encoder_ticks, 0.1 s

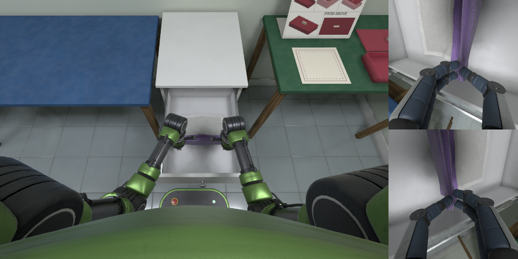R joints -11 -7 95 4 -102 12, 437 -155 711, 43 0 -90, 90 -1 43, 0, tips 0 -9 144, 12 8 146, -12 7 147. L joints -24 -2 90 6 -101 24, 444 74 710, 43 0 -90, -90 1 -43, 0, tips 0 20 143, 12 3 145, -12 3 145. Torso joints 628. Base. Head 0 66. Camera 92 0 1610, 40 0 -91, 0 -100 0
1920,1963,3134,2089,887,2186,0,0,-9,144,12,8,146,-12,7,147,1775,2020,3076,2112,897,2321,0,0,20,143,12,3,145,-12,3,145,628,0,0,2048,2049,2800

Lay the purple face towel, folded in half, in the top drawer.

1919,1960,3127,2091,887,2187,0,0,17,128,12,-15,134,-12,-17,134,1774,2017,3071,2116,895,2322,0,0,-2,133,12,21,133,-12,21,134,628,0,0,2048,2047,2800
